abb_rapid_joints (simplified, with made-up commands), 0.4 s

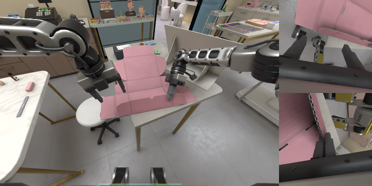R joints 91 26 -118 62 -41 92 -69, 431 -151 46, -61 28 -74, -79 -18 59, 3. L joints 108 45 -102 125 -82 72 -81, 363 108 151, 8 -18 -98, 35 -92 20, 85. Torso joints 415. Base. Head 0 49. Camera 118 0 436, 66 0 -75, 0 -100 0
T_ROB_R: MoveAbsJ [90.8,25.9,-118.4,62.0,-40.6,91.6,-69.2], v10, fine, tool0;
T_ROB_R: g_MoveTo 2.7;
T_ROB_L: MoveAbsJ [107.9,45.5,-102.1,124.6,-81.5,72.4,-81.4], v10, fine, tool0;
T_ROB_L: g_MoveTo 85.2;
Set_torso [415.2];
Set_base [0.0,0.0,0.0];
Set_head [0.1,48.7];

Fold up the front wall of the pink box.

T_ROB_R: MoveAbsJ [102.8,45.8,-122.1,99.2,-56.7,60.1,-60.7], v400, fine, tool0;
T_ROB_R: g_MoveTo 0.0;
T_ROB_L: MoveAbsJ [104.4,40.8,-103.1,120.3,-81.8,72.4,-94.7], v80, fine, tool0;
Set_torso [414.0];
Set_base [-0.1,0.0,0.0];
